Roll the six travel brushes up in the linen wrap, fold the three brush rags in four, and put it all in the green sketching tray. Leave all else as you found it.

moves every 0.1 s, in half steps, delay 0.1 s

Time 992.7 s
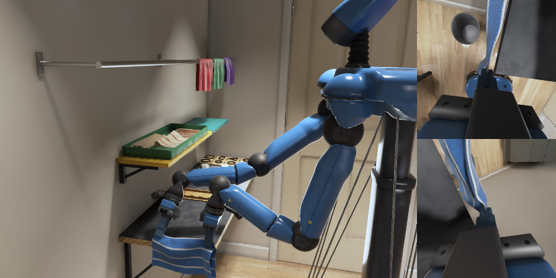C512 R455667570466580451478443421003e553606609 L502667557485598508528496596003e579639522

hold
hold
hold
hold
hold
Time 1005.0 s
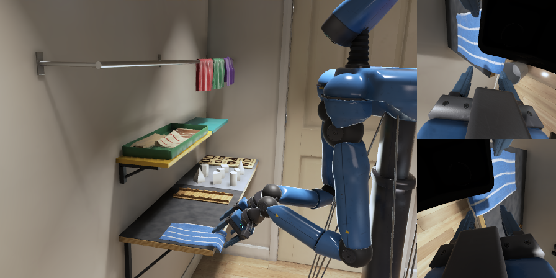C512 R520668598426566516436425517060e635641623 L513668570429566525563575482060e612640501

R513518505503498516503 L514520507505502515503
R509520503502498518500 L509522505507500517500
R505520504502500518504 L505524504507500517504
R497522503504500518500 L499526504507500517500
R490524503506500519506 L492526504506500519500
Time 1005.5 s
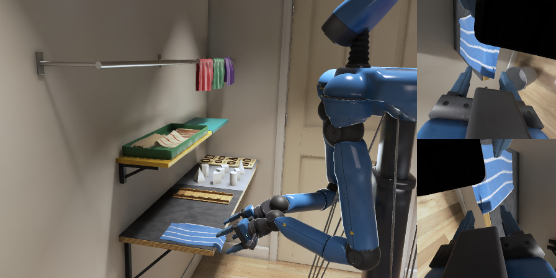C512 R523674599417553516448416515060e642640627 L515674572420553529552585486064e615638495

R486518504505500517500 L486522504504500518500
R484512503504500514500 L483516505504500514500
R482506504502500511500 L481508506503502510500
R478500507504500508500 L478500507502502507500
R481496506502500505500 L479494505501500504500
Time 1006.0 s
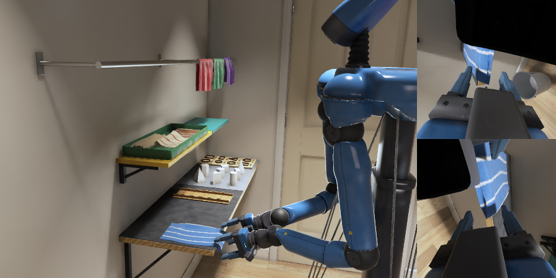C512 R519678600410540518462408511066e641640627 L512680573414540532538592489064e613639496

R483494505501500503495 L484494503501498503497
R492494504 L493494502
R500492500500500500492 L499492502499500502494
R503490499 L502490501
R503490499500500500491 L503490499500500500494
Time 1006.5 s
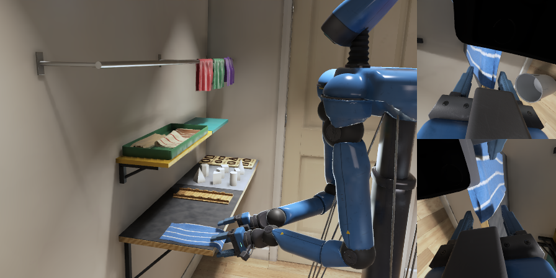C512 R516677601409537518464407510061e639640625 L508678574413537531536593490058e612639498

R504492499 L505490498
R507496498500500500494 L508492496500500500494
R510496497 L510494497
R510496497500500500494 L510494497500500500494
R510496497 L509494499
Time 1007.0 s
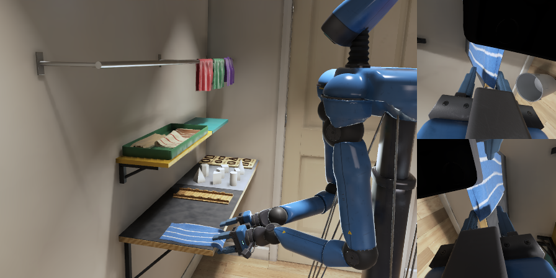C512 R517675600409537518464407510046e641640626 L510676573413537531536593490046e613639496

R507496498500500500494 L506492500501500498494
R504498499499500497500 L504492499
R503500499499500497496 L503496499499500497496
R498500499499500496500 L500498500498500495500
R496500501498500493496 L496500501498500495496
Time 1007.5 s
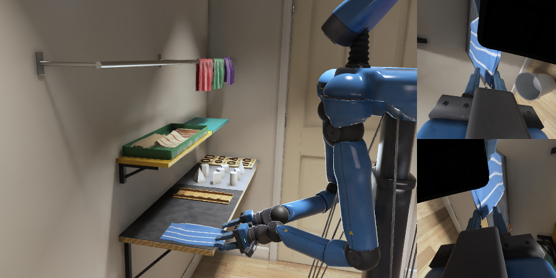C512 R519675600410539518463408511030e642640627 L511675573413538531537592490030e614638495

R493500502498500493500 L493502502498500493500
R492500504498500495500 L493502502498500493500
L495498502
hold
L500500500
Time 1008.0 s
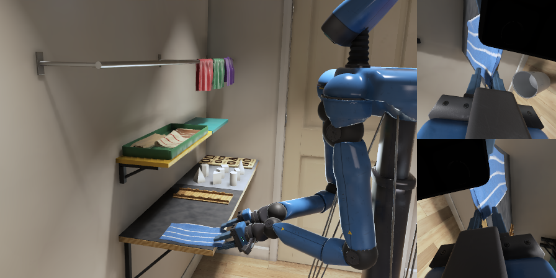C512 R517675600412543517458410512026e640640626 L510675574415543531542590488026e613639497

hold
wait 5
R498498499 L498498499
R496496501500500500474 L496496501500500500474
hold
hold
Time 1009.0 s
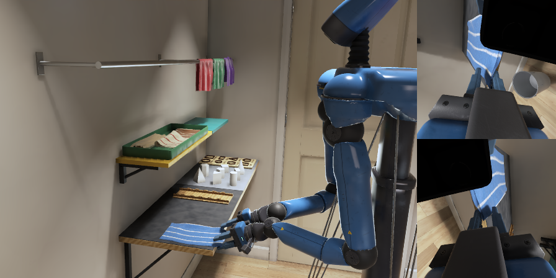C512 R517674600412543517458410512026e640640626 L509674574415543531542590488026e613639497

hold
hold
hold
hold
hold
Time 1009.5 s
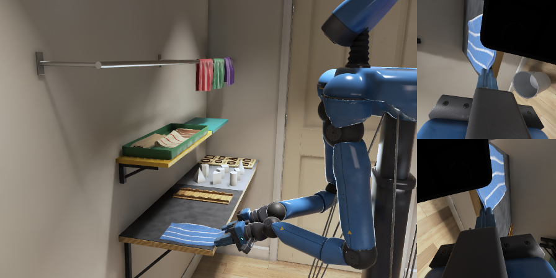C512 R517674600411543517458410512003e640640626 L509674574415543531542590488003e613639497

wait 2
R500496500 L500496500
R500484500e500484500 L500484500e500484500
R500468500e500466500 L500468500e500466500
R500456500e500458500 L500456500e500458500
R500448500e502458501 L500448500e501458498
R500450500e502458501 L501450498e501458498
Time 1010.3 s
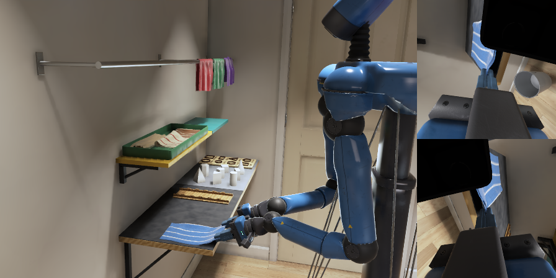C512 R517668600411543517458410512003e640634626 L509668574415543531542590488003e613633497

R500458500e500460500 L500456500e501458498
R500462500e500460500 L500462500e500460500
R500460500e500460500 L500460500e500460500
R500462500e500460500 L500462500e500460500
R500472500e498460499 L500474500e499460502
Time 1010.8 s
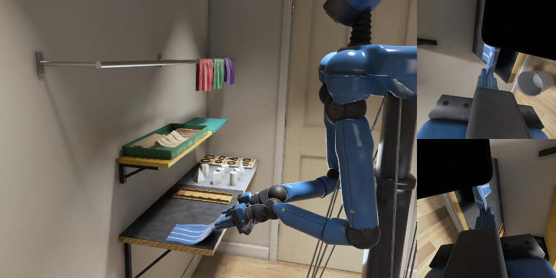C512 R517655600412543517458410512003e640623626 L509655574415543531542590488003e613622497

L500488500
hold
L500500500
hold
hold
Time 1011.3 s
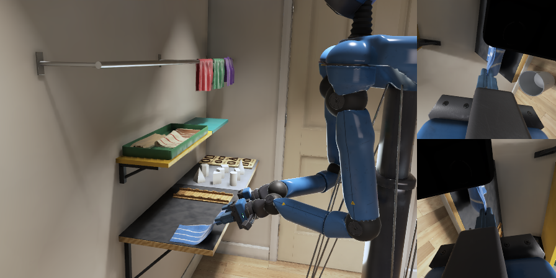C512 R517652600412543517458410512003e640618626 L509652574415543531542590488003e613617497

hold
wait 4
R497488501499500496500 L497488501499500497500
R493476502500500494500 L494476504498500495500
R490466503498500493500 L490468505498500493500
R488462504498500493500 L487464506498500493500
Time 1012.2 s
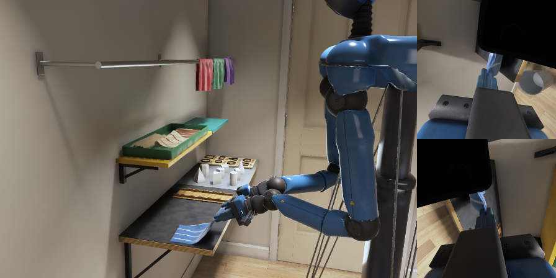C512 R516649601413546517455411512003e639618625 L509648574417546530544589487003e613617498

R487460506498500493500 L487460508498500493500
R487458508499500496500 L489458507
R485456505 L487456506501500498500
R485454505 L487456508
R487454508 L487454508
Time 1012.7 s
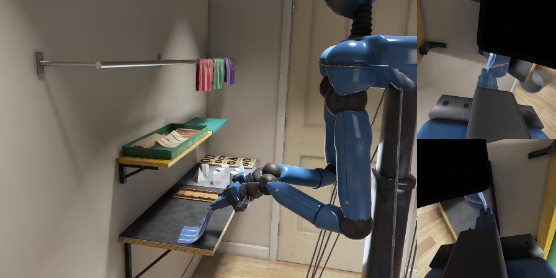C512 R512637602415550516452413513003e636618623 L505637576419550530548587487003e609618502

R486452510 L486452510
R486450510 L486450510
R486450510 L486450510
R486452510 L486450510
R486452510 L486450510
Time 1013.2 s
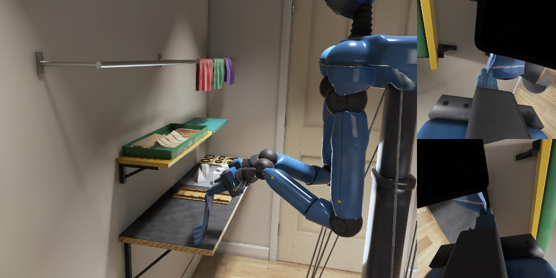C512 R508624605415550516452413513003e631619620 L501624579419550530548587487003e604619508

R488452509 L488452509
R488454509 L488454509
R488454509 L488454509
R490454509 L488454509499500502500
R490456509501500503500 L490454509
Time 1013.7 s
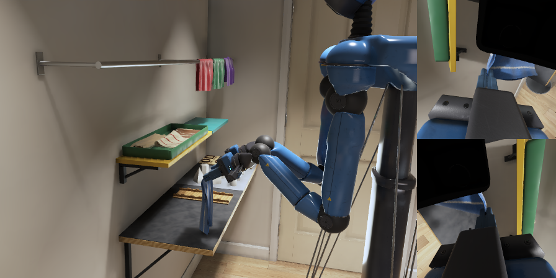C512 R505610608415550516452413513003e623619618 L498610581418549530548587487003e597619514

R488454509 L490454509501500503500
R490454509501500503500 L490456509
R491454507 L491456507501500503500
R489456507501500504500 L488454509501500504500
R488456509 L488454509
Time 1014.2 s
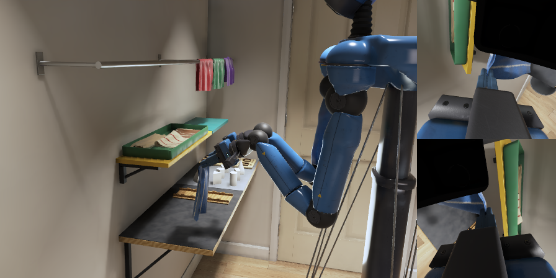C512 R502598610414548517454412512003e615619616 L495598584417547530546588487003e590619521

R488456510501500503500 L488456509501500503500
R488456510501500503500 L488456510501500503500
R486456510501500504500 L486456510501500504500
R485452512 L485454512501500504500
R485450512501500504500 L485452512501500504500
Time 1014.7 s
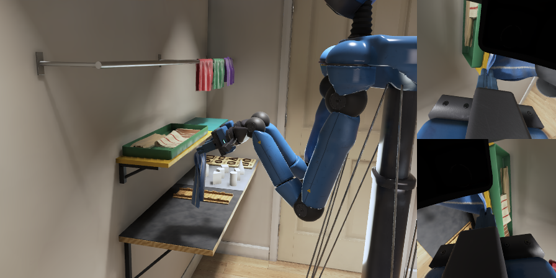C512 R498586613412545517457411512003e605617614 L491586586416545531543590488003e582617529

R485452512502500505500 L485452514
R483454513502502505500 L485454514502500505500
R481456512501502504500 L483456513502500505500
R479462512501500504500 L479462512502500505500
R479470512502500505500 L477468511502500505500
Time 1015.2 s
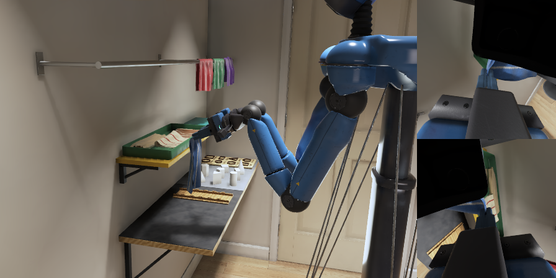C512 R493573616411541518461409511003e594614613 L486573590414541531539591489003e573613537

R475476510502500505500 L475474510502500507500
R471480511502500505500 L471480511
R468482512502500507500 L468482512501500504500
R466484511502500507500 L466484511502500507500
R464488511502500507500 L464488511502500507500
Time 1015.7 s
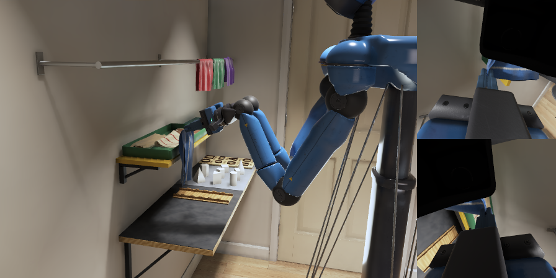C512 R485567619409536519465407509003e586611614 L478567593412536532535593490003e567609542

R464492511502500507500 L465492509502500507500
R467494509502500507500 L469494508502500507500
R469498508502500507500 L471498509502500507500
R472500507 L471500509502500505500
R472500507501500504500 L471500509502500505500
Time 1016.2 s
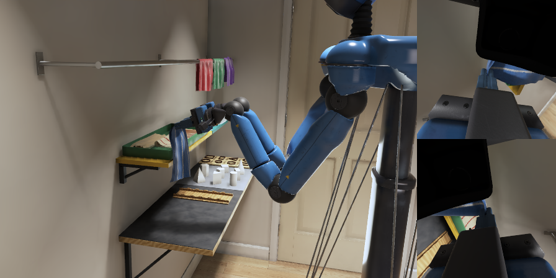C512 R476566622407530519471405508003e582609615 L469566596410530532529595492003e563607543

R471500509502500507500 L471500509502502507500
R471502509502498507500 L472502507502502507500
R474502508502498505500 L472502507502500505500
R474502508502500505500 L472502507502500505500
R474502508502500505500 L474502508501500504500
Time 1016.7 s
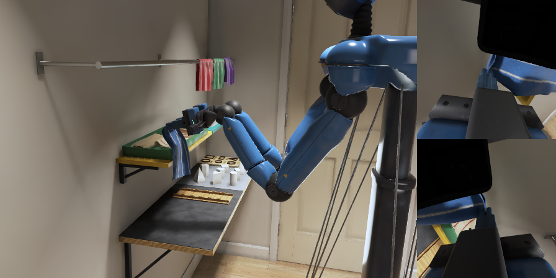C512 R468566624405525519476403506003e580608616 L460566598409525533524597493003e561606543

R474502508501500504500 L474502508501500504500
R474502508500500506500 L474502508502500507500
R475502506502500507500 L475502506502500507500
R476502506502500505500 L476502506
R476502506501500504500 L476502506501500504500
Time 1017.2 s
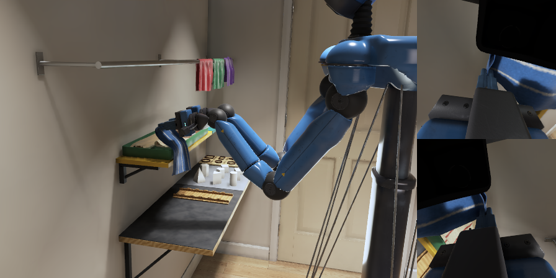C512 R460567626404520519480402505003e578606617 L453567600408520533519598494003e558604543

R476504506501500504500 L476502506502500505500
R476502506502500505500 L476502506502500505500
R476502508 L476502506
R476502508501500503500 L476502506501500503500
R476502506501500504500 L476502508501500504500
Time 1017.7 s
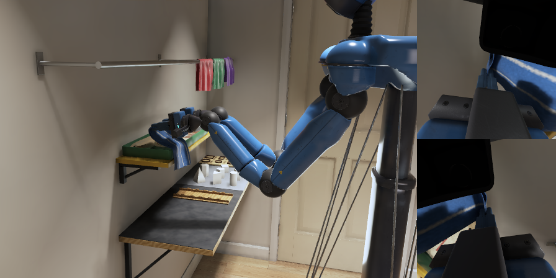C512 R453568629403517520484401504003e575605617 L446568602407516534516599496003e555603544

R476500506 L476502508
R476500506501500503500 L476502506501500503500
R475502506501500503500 L475500506501500503500
R476502506 L476500506501500503500
R479500505501500503500 L479500505501500503500
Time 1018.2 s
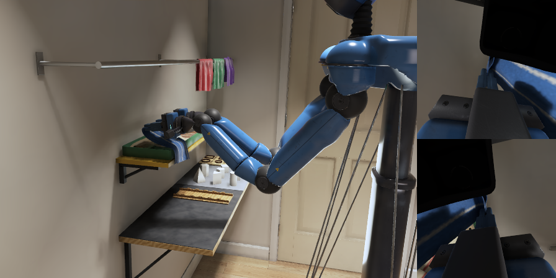C512 R446569630403514520487401503003e572602618 L439568604407514534513599496003e552600545

R483500505 L483502505
R488500504 L489500502499500502500
L495498502
hold
hold
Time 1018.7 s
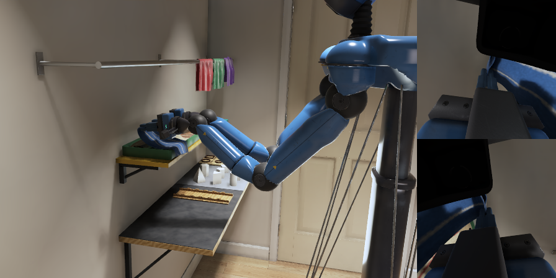C512 R442569631403513520488401503003e569600619 L435569605407512534512599496003e549598546

hold
R500500500
hold
hold
hold
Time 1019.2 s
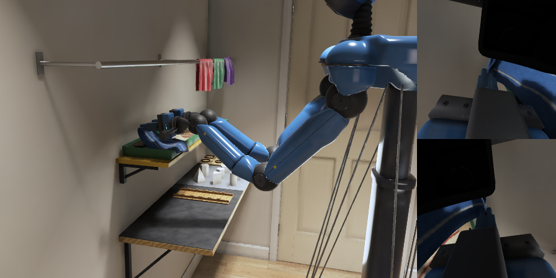C512 R442569631403513520488401503003e569600619 L435569605407512534512599496003e549598546

hold
hold
hold
hold
hold
